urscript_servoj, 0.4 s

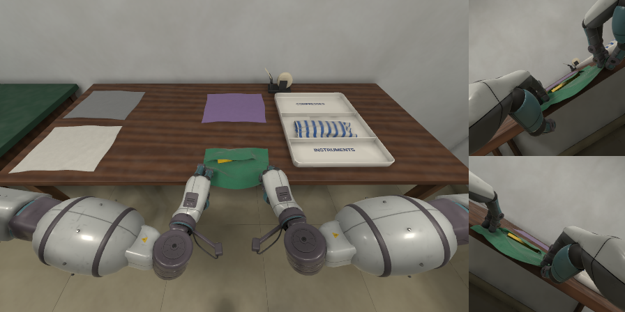R joints 97 53 -115 141 -34 -88 104, 567 -100 814, 66 9 -74, 74 8 67, 0, tips 21 46 153, 30 62 155, 6 64 154. L joints 97 49 -118 139 -36 -92 106, 563 94 792, 67 -6 -74, -74 8 -67, 48, tips 21 -26 153, 30 -94 154, 6 -94 154. Torso joints 374. Base. Head 0 49. Camera 232 0 1321, 66 0 -75, 0 -100 0
servoj([1.6919, 0.9191, -1.9999, 2.4543, -0.5923, -1.5284, 1.8158]) # right
rq_move(255) # right
set_thumb([0.021, 0.046, 0.153]) # right
set_index([0.030, 0.062, 0.155]) # right
set_middle([0.006, 0.064, 0.154]) # right
servoj([1.6988, 0.8589, -2.0672, 2.4180, -0.6217, -1.6023, 1.8456]) # left
rq_move(152) # left
set_thumb([0.021, -0.026, 0.153]) # left
set_index([0.030, -0.094, 0.154]) # left
set_middle([0.006, -0.094, 0.154]) # left
set_torso([0.374])
set_base([0.000, 0.000, 0.0000])
set_head([0.0025, 0.8489])

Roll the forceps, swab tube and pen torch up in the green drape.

servoj([1.6906, 0.9185, -1.9997, 2.4511, -0.5884, -1.5256, 1.8190]) # right
set_thumb([0.024, 0.069, 0.144]) # right
set_index([0.029, 0.046, 0.147]) # right
set_middle([0.006, 0.056, 0.151]) # right
servoj([1.7016, 0.8599, -2.0612, 2.4111, -0.6115, -1.5910, 1.8481]) # left
rq_move(163) # left
set_thumb([0.021, -0.025, 0.153]) # left
set_index([0.030, -0.089, 0.154]) # left
set_middle([0.006, -0.089, 0.155]) # left
set_head([0.0037, 0.8479])
